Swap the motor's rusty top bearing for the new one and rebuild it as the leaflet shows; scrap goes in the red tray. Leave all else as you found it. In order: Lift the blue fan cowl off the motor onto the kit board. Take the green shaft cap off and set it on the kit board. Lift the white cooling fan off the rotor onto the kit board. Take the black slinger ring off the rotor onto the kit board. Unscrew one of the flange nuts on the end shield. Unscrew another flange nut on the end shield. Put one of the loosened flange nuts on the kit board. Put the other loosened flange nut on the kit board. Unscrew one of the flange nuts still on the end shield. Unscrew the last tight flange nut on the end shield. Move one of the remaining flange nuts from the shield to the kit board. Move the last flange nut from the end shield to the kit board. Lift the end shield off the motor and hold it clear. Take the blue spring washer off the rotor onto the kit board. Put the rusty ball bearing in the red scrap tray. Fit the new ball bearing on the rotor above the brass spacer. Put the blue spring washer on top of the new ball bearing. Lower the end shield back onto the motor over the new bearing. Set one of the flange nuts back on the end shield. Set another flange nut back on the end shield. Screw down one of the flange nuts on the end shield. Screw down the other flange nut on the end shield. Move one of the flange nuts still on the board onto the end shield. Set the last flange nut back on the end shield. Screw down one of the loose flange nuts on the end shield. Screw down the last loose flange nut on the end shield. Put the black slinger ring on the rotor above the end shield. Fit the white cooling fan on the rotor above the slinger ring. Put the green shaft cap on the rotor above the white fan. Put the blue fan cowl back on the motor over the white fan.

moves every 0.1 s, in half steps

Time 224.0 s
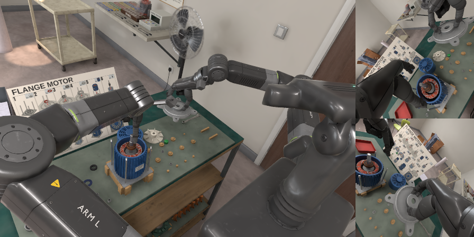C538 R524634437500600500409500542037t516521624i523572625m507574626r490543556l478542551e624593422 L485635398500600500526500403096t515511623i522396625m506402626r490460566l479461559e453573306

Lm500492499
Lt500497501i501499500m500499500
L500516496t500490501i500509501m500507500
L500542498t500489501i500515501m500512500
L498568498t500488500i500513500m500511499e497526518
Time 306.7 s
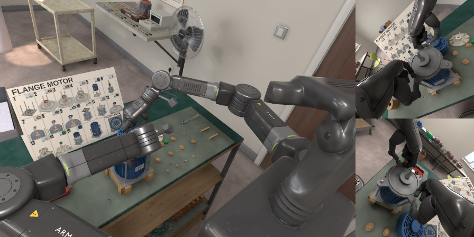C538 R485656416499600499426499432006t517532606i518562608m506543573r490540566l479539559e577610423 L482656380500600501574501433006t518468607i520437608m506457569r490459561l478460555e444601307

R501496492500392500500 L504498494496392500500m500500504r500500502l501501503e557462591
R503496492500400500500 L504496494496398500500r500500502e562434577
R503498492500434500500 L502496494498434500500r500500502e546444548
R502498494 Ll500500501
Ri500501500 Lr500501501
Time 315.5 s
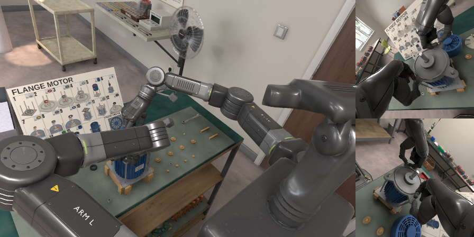C538 R485656416499600499431499428000t517536605i519557607m507544569r490541562l479540556e575612422 L483656380498600501578502438001t517466606i519443609m507456568r490460560l479460554e448589310

R502500500500596500500t501504499i501495498m500500498r500500498l500501499 L500498500504596502500m500500497r500499497l500500498
R504500498500586500500 L500498500502586500500
R504500498500582500500t501505498i501495498l500500499 L502498500502580500500i502512492m500500497r500499498l500499498
R504500498500578498500t501506498i500494498m500500499r500501499e512442497 L502498500502578500500
R504500498500574498500t502507497i501493497m500500499r500501499l500500499 L502500500500574498500e487508457
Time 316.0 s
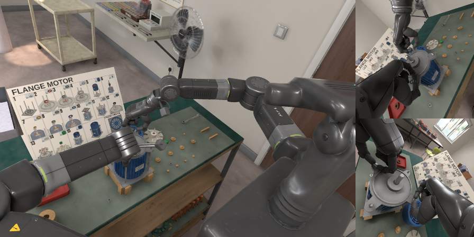C538 R486656417500600500400500496000t517535606i519556607m507544567r490541560l478540554e588600425 L482656381499600504512504401001t517466607i522444608m507456564r490459557l478459551e440593292

R504502498500574496500m500500498r500501498e490480495 L504500498500574498500i499511493m500499499r500498499l500499499
R502500498500572496500t502508497i502492496l500501499 L502498500500572500500
R502502496500570498500t501509496i501491495m500501498l500501499 L502498500502570500500
R502502496500570498500 L504498502502568498500e492560505
R502502496498572496500t501511495i501490494r500501498l500500499 L504498502502572500500t504488494e494588520
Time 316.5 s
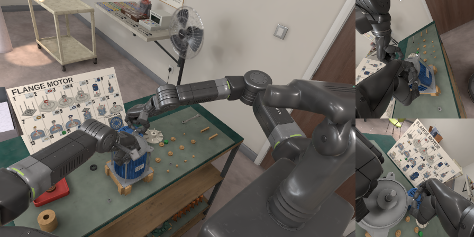C538 R487656417501600499418502557000t517535606i519556608m507545565r490542558l478541553e583595423 L483656381502600503451504413000t516466607i525446608m507455563r490457556l478458551e438598288

R502502496498584496500 L502500500500584502500e503600538
R502502496498600496500t502511495i502489494m500500498l500500498 L504500500498600502500
R502502496498612498500 L504500498498612504500
R502502496500618498500e407500455 L506500498498618506500i496511493
R502502496500588498500 L504500498498590504500
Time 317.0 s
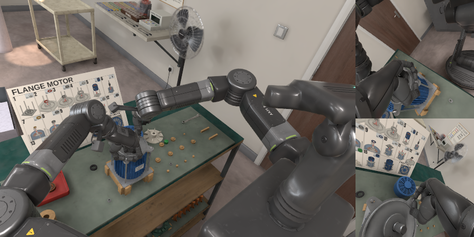C538 R487656416500600495491505599000t517535606i519555608m507545563r490543556l478541551e565593416 L484656381501600500402501482000t517465607i524445608m507455563r490457556l478458551e443614305

R500502496500544498500 L502500498500544502500
Lt504487493i498511493
hold
hold
R500498500500500500500 Li501510494
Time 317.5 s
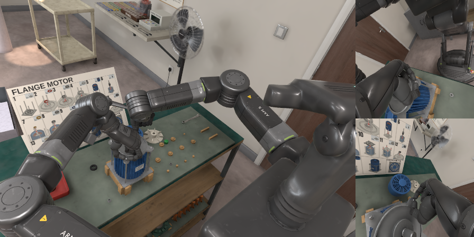C538 R487656416499600496510504599000t517535606i519555608m507545563r490543556l478541551e561593413 L484656381501600500400501501001t518466607i519445608m507455563r490457556l478458551e445614310

hold
hold
hold
R500502500500492498500t502509496i502492495 L500500498500492500500t503490495i502507496
R498504500500478498500t501503499i501497499 L500500498500478500500t501497499i501503499
R498504502498440498500t500499500i500501500 L498500498500440498500t500501500i500499500
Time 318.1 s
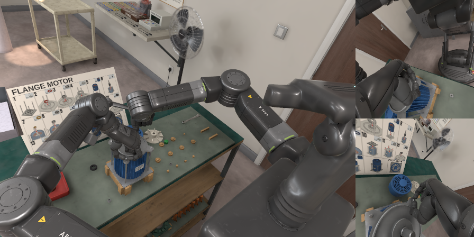C538 R487656416499600496504504600000t517535606i519555608m507545563r490543556l478541551e562593414 L484656381501600500400501494001t518466607i520445608m507455563r490457556l478458551e445614309

R498504502498404498500t500498500i499502500e567498535 L496500498500406496500t500502500e465496415
R498502502502392500500t500498500i499503500 L496500498502394494500t500502500i499497500
R500502500502398500500t500497501i499503500 L496498498504398496500t500503500i499497500e474466418
R500500500502406502500t500496501i500503500 L498498498504406496500t500503500i499497500
R500498500502416502500i500502500 L498498498502416498500t500501500i499497500
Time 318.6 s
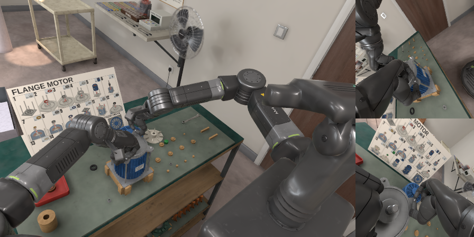C538 R486656416503600498428504570006t517531606i518559608m507545563r490543556l478541551e579594422 L483656381502600503438504422006t518469607i518441608m507455563r490457556l478458551e438608290

R500498500504422504500t500499500i499503500m500499503r500499502l500499501e545506514 L502498496502424498500m500500501e496458480
R500496500502424504500t500502500i499502500m500499507r500497504l500499503 L502498496502426500500i500497501m500500502r500501501l500501501
R500496500502424504500m500499509r500498506l501497504 L502498496500424500500i499497501
R500496500500422506500t501502500r500500504l501499505 L500498498500422500500e506482523
R500498500500422506500m499500505r500500504 L500498500500420500500r500500501
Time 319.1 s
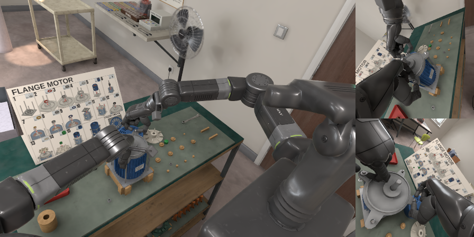C538 R486656416501600501400501509006t517532607i518562609m507543571r490541562l478539555e587599425 L483656380500600504500504400007t518469607i518439607m507455565r490458557l478459551e438601289

R500498500500420506500i500500499l501500503e498554504 L500498500500420500500
R500500498500420504500l500500502 L502498498500418500500
R500500498498416504500r500500502l500500502 L502498496498416500500i499498501
R500498496498406502500 L502498496496406500500e537490591
R500498494498396502500 L502498496494398498500i500501500m500501503r500500502l500500502
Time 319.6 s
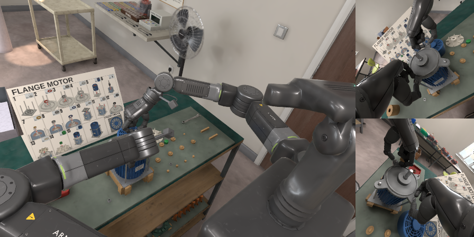C538 R486656417498600498421497439005t518532607i518562608m506543574r490541565l478539559e580611423 L482656380498600503568504427008t518469607i518437608m507455565r490458558l478459552e443599305

R498496494498398502500 L502498496494398498500t499499499m500501505r500501504l501501503e549484590
R498498494498406502500 L504498494496406498500m500500506l501502504e556458579
R501498492500416500500 L502498494496416498500t500499499m500500506l501501505e557436563
R502500494502446498500 L502498494498446498500m500501503r499500502e539456537
Ri500501501 Lm500500502
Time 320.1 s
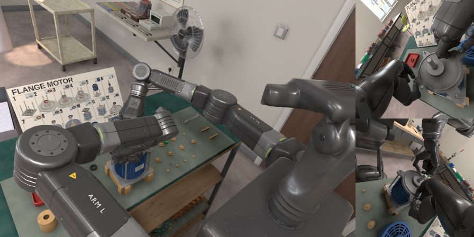C538 R485656415499600494483494402005t518532607i518561607m506543574r490541566l478539559e555611411 L483656380500600501600500492006t518468606i518438608m507457573r490459562l479461557e455590322

Ri500501501 L502498496498496500500r500500502l500500502
Lr500500502
Lm500500501r500500502
Rt500505500i500496501 Lt500495500i501505500r500501502
R502498496
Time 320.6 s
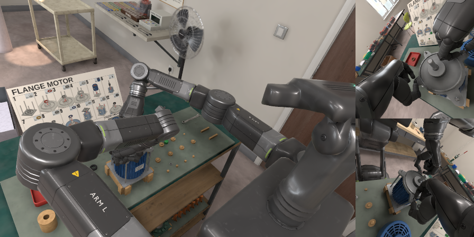C538 R485656416500600495485495401004t518533607i518561607m506543574r490541566l478539559e554611411 L483656379500600500600500494005t518467606i518439608m507457574r490459565l478461559e456590322

Ri500496501 Li501505500
Rt500498499i501495500 Lt500502500i501505500
Rt501501498i501497498 Li500501499
Rt501505496i501494496m500500498r500500498l501500498 Lt500498498i500504497m500500499r500500499l501500499
Rt501511494i501492494m500500497r500500497 Lt500495497m500500497r500499498l501500498
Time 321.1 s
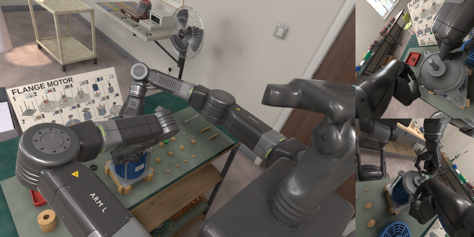C538 R485656415500600496485496401001t518534606i519557608m506543573r490541565l479539559e554611411 L483656379500600500600500494002t518467606i519444608m507457574r490460566l479461559e456590322

Ri501491495l501500497 Lt501494498i501505498r500500497l501500497
R502498500500518500500t501512494i502490494m500500497r499500497 L502498500502518500500m500500497r500500497e495484488
R502498500500552500500m500500497r499500497l500500498 L500498500502552502500m500500497r500500497l500500497
R504498500500578502500m500500497l500500498 L500500500502578504500m500500497r500500497e470482449
R504498500502594502500m500500497r500500497l500501498 L500500502502594504500t500495498m500500497r500500497l500500498
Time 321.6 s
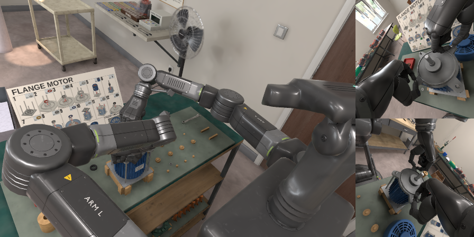C538 R485656416499600496456496411001t517534606i518557608m506543569r490540561l479539555e566613418 L482656380499600501593501464000t518466606i519445608m507456569r490460561l479461555e453587317

R504498500502602500500e609486543 L500500502504602504500i501506497m500500497r500500497l501499498e452502416
R502498500502602500500m500500497r500501497l500501498 L500500500504602504500t501493497i501507496m500500497l501499498
R502498500502594498500e567454517 L502500500504592502500t502492496i501508495m500500497r500499498l500499498e462508417
R504498498500584498500m500500497r500501498l500501498 L502500500502584500500t502491496i502509495
R504498498500578498500 L502500500502578500500t502490496i502510495m500499498
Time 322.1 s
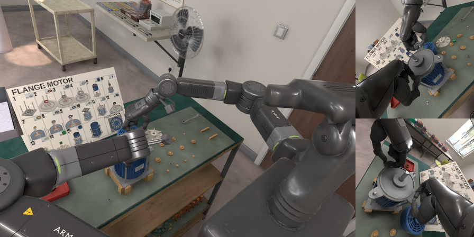C538 R486656416499600500403499474001t517534606i518557608m506543565r490541557l478541552e586605425 L482656381498600504535505406000t517465606i519445608m507456565r490459558l479459552e443588296

R502498498500572498500 L502500498502574498500t502490495i502510494r499499499l500499499
R502498498500570496500m500502499r500501499l500501499 L504500498500570498500t502489495i500511494
R502498498500568496500e484480495 L504502498500568500500r500499499e497496482
R502498498500568496500 L504502498500566500500
R502498498498564496500 L504502500500562500500t503490495i497511493r500498499e492534499
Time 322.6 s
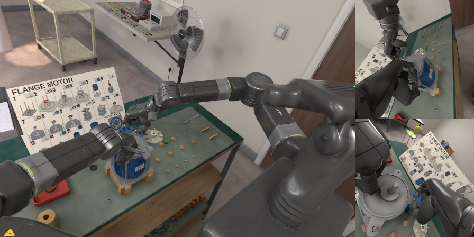C538 R486656417501600499406502535002t517534607i518557608m506545563r490542556l478542551e586597424 L482656381501600505473505404000t516464606i524445608m507455563r490458557l478458551e440588288

R502498498498564496500 L504502500500562498500e486568501
R502498498498564496500 L504502498500564498500e487590511
R502498496498578496500 L504502498498578500500e497608534
R504498496498594496500 L504502498496594502500t504489495m500500499e510600557
R504498496498608498500 L504502498496608504500
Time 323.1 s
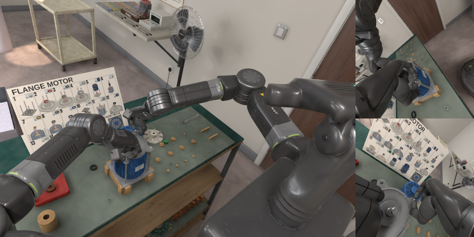C538 R487656416502600495447505585002t517534607i519557607m506545563r490542556l478542551e575594420 L483656382503600503421504439000t516465606i523445608m507455563r490457556l478458551e439609294

R504498496498618498500 L504502496496618506500
R502498496500600498500 L504502496496602506500
R502498496500556498500 L504502496498556502500
L502502496498520500500
hold
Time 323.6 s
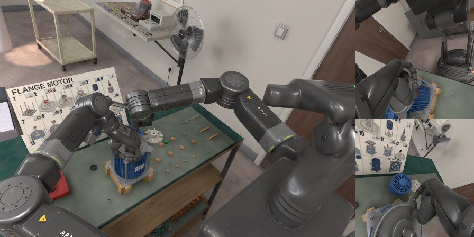C538 R487656416499600494510506599002t517534607i519557607m506545563r490542556l478542551e561595414 L484656381501600501400501501000t517464606i523445608m507455562r490457556l478458551e445613310

L500502496t505490494i499512492
hold
hold
Li502510494
R500498496
hold
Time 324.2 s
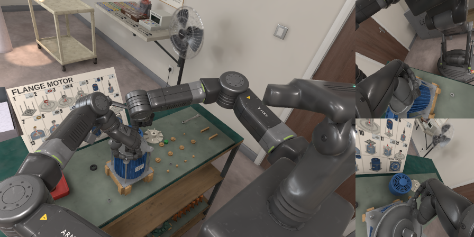C538 R487656416499600494510506599002t517534607i519557607m506545563r490542556l478542551e561595414 L484656382501600501400501502000t519465606i519445608m507455562r490457556l478458551e445613310

hold
L500498498500500500500
hold
Rt503512494i502490495r500501500
hold
L500498498500500500500
hold
Lt501489495
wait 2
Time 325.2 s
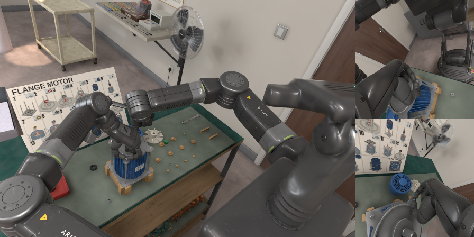C538 R487656416499600494510506599002t517534607i519557608m506545563r490543556l478542551e561595414 L484656382501600501400501502000t520465607i519445608m507455562r490457556l478458551e445614310

R500498498500492500500t502507496i501494497 L500500496498490500500t500494497i501506497
R498498498500478500500t500501500i500499500 L498502494498476500500t500500499i500501500
R498498498500440500500t500499500i500501500 L496504494498440496500t500501500i500499500
R496498500500406500500t500498500i500502500e566498533 L496504494500406494500t501502500i500498500e465500413
R498498500502392500500t500497500i500502499 L494502494502390494500t501503501i500497500
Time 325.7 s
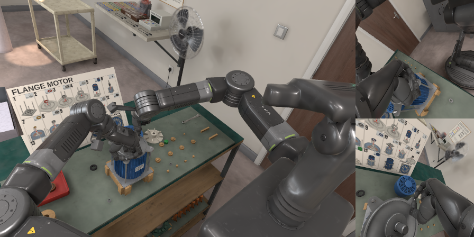C538 R487656416501600494481506598003t517534607i519558608m506545563r490543556l478542551e568595418 L484656382502600500404502473001t519466606i519444608m507455562r490457556l478458551e441614301

R500498500504394502500t500497500i500502500 L498500496504394494500t501504501i500497500e475452416
R500498500504404504500t500499500i500503500m500499503r500499502l500499502 L498498498504404494500t500503500i499497500e485420437
R500498500502418504500m500499505r500498504l501498502 L500496498504418496500t500500499
R500500500502428504500i499501500m500500506r500499504l500499502e541504511 L502498496502426500500i499498500m500500502r500501501l500501501
R500498502502430506500m500500506r500499503l501498503 L502500494500430500500t499498500m500501505r500502503e503462492
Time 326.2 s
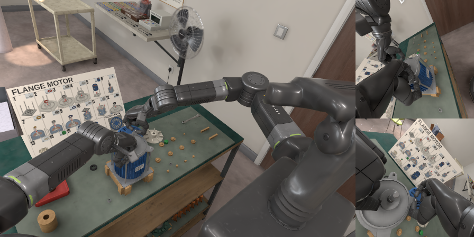C538 R486656416503600499411503546006t517532607i518561608m506544567r490541559l478540553e583597423 L483656381502600506462506408006t520469606i518440607m507455563r490457556l478459551e438600287

R500496500502428506500m500500505l501499506 L500500494500428500500i500498500r500502503
R500496500500428506500m500499504r500500502l501499505 L500498498500426500500l500500502
R502500500500426506500m500499503r500500502 L502498500500422500500t499500500m500500502r500500502l501501504
R502498500500424506500t500501499m500500502l500500502e498540504 L502498500500422500500i500499501r500500502
R500498498500422506500r500500502 L502498498500422500500l500500502e519494564
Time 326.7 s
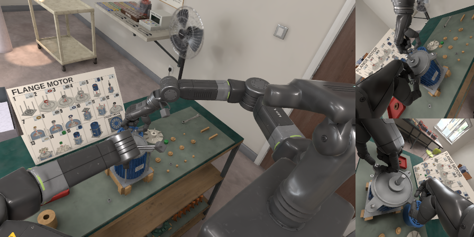C538 R486656416499600500401499483006t517532607i518562608m506543573r490541563l479539558e587604425 L482656380499600506526506404005t519468607i518439607m507456568r490459560l479460555e440597293

R500498496498420506500m500500501 L500498496498420500500r500500501
R498496498498412506500r500500502 L500496498496412500500i499499501e535486587
R500504496498402502500 L502502496494402498500m500500503r500500502l501500501
R500498496498400502500 L504498496494400496500t499500500m499500504l500500502e549498592
R500496494498404502500r500499501 L504498494494404496500m499500504r500500502e554474580
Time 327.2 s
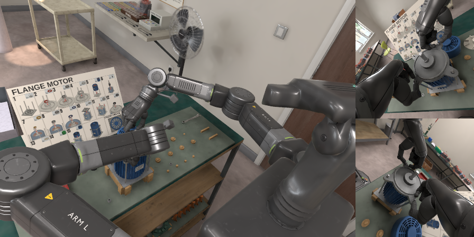C538 R485656416497600495443494418005t517533606i518561608m506543574r490541565l479539559e572613421 L482656380498600502587503451006t518468607i518438608m507457571r490459562l478460557e448595313

R501498492500410500500 L504498494494412496500r500500502l500500501e559446567
R501496492502436498500i500501500 L502496494496438498500m500500501e547450544
R503496492502470498500 L502496496498470498500
Ri500502501 L502498496m500500501r500501501l501501501
hold
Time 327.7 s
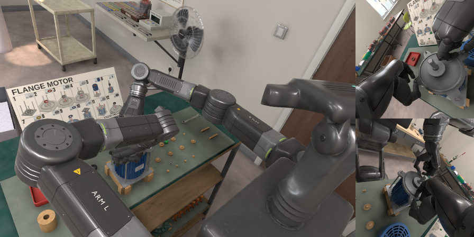C538 R485656415499600493485493401005t517532606i518561607m506543574r490540566l479539559e555611411 L483656379500600500600500494006t518468607i518438608m506457573r490459564l478460558e457587322

L502498500500500500500r500501501
Ri499501501 Lr500500501l500500501
Ri500497501 Lt500496500i501504500m500500501l500500501
Ri500496500 Lt500495500i501505500
Ri500495500 Li501506500
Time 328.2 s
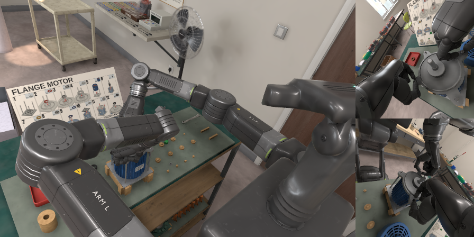C538 R485656415499600494485494401004t517532606i518559608m506543574r490540566l479539559e555611411 L483656380500600500600500494002t518466607i519441608m506457574r490460566l479461560e457587323

Ri500495500 L500498498t500502500i500506500
Ri500495500 Lt500502499i500501499
Ri500495500 Lt501497497i501504497m500499499r500500499l500500499
Rt500501500i500499499 Lt501492496i502507495m500500497r500500497l500500497
Rt501504499i501497498m500500499r500500499l500500499 Lt501489495i502510494l501500497
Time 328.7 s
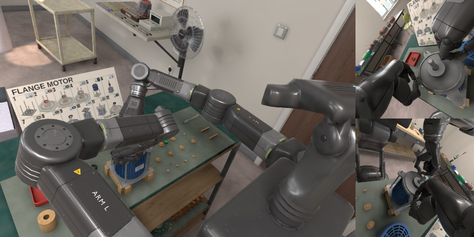C538 R485656415499600494485494401001t517533606i519555608m506543574r490540566l479539559e555611411 L483656379500600500600500494001t518466606i519443608m506457572r490460564l478461558e457587322

R502500500500510500500m500500497r500500498l500500498 L500498498500510502500t501491495m500500497r500500497
R502500500500540500500t501505498i501496498r500500497l500500497 L500498500502542504500t501490495i502511494m500500497r500500497l501499498
R502500502500572500500t500505498m500500497e596508556 L500498500502572504500m500500497l501500498
R504500502502590500500i500495497m500500497r500500498l501501498 L500498502504590506500m500500497r500500497l500500498e461490437
R504500502502600500500t501506498i501494497r500501498l501501498 L500500502504598506500t502489495m500500497r500500497l500500498
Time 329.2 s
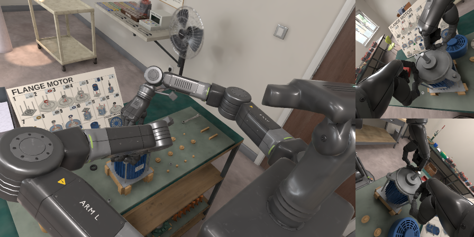C538 R485656416497600496438496421000t517534606i519556608m506543569r490540562l479540556e571612420 L482656380497600502583504445000t517465606i526447607m506457568r490460560l479461555e451586314

R504500502502604500500e600468534 L500500500504602504500i495508495m500500497l500500498e451504410
R502500500502596498500t501507497i501492496m500501498r499501498l500501498 L500500500504594502500t503489495m500500497r500499497l500499498
R504500500502584496500 L500500500504584500500i495509494l500499498
R504500500500578496500t502508496m500500497r500501498l500500498 L500500500502578500500t504490495m500499498e475510432
R504500500500572496500t502509495i502491495m500500498r500501498l500500498e510440495 L498500500500572500500e486494447
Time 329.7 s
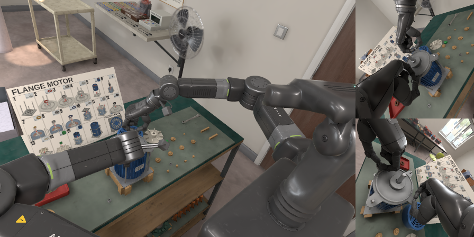C538 R486656416499600500401499488000t517534606i519556608m506544566r490542559l479541553e587601425 L483656381498600506520507402000t517465606i519445608m506456564r491459557l479459552e442588294

R504500500500568496500 L498502498500566498500m500499499r499499499l500499499e495486461
R504500498500564496500t502510495i502490495m500501498r500501498l500501499e489462491 L500502498500562498500i502510494m500499499
R504502498500562496500t502511494i502489494r500501498l500501499e486500497 L502504498500560498500
R504502498500560496500e482526501 L502502498500558500500r500498500e494516494
R504500498498560496500e476532500 L502502500500558500500e484554495
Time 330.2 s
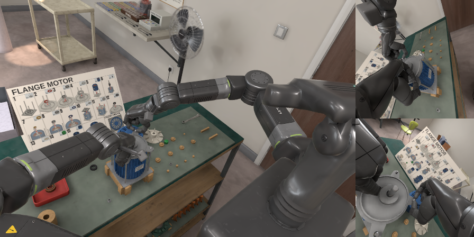C538 R486656417502600499409502542001t517534606i519556608m506545564r490543557l478542552e585595424 L483656381501600507466507406000t519465606i519445608m506455563r490457556l478458551e441586288

R504500498498558496500 L502502500498558498500e480584498
R504502498498558496500 L502502498498558498500e485590509
R504502496498570496500 L502502498498570500500e494600526
R504502496496590496500 L504502498496588502500e508592557
R504502496496606496500 L504504498494606504500
